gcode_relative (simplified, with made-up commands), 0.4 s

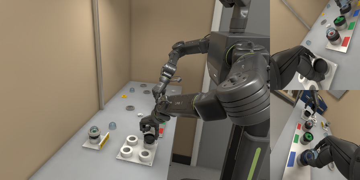R 366 -102 87, 0 0 -100, 61 79 0, 20, tips 13 17 105, 13 61 105, 6 38 52, -8 36 47, -18 35 43. L 403 212 73, 0 0 -100, -79 61 0, 39, tips 13 -4 104, 12 -74 105, 5 -36 62, -8 -34 55, -18 -33 50. Base. Camera 376 892 547, 13 -92 -37, -99 -14 1

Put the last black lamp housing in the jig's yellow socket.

T1 G91 G1 X-0.4 Y0.2 Z-10.8 A0.0 B0.0 C0.0 S4.5
T2 G91 G1 X0.7 Y-0.6 Z-12.1 A0.0 B0.0 C0.0 S39.0
